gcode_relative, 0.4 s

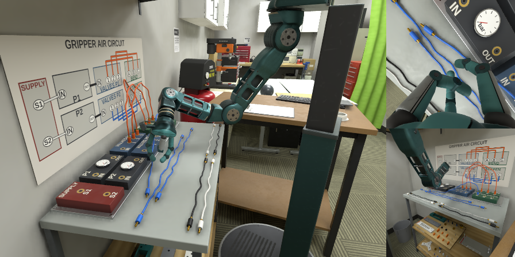R 365 411 935, 2 32 -95, 70 -68 -21, 28, tips 0 30 106, 16 9 152, -16 9 152. Base. Camera -162 966 1350, 52 -78 -36, -83 -56 0

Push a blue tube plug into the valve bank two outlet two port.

G91 G1 X-21.7 Y69.2 Z-9.4 A2.7 B17.4 C-7.1 S27.6
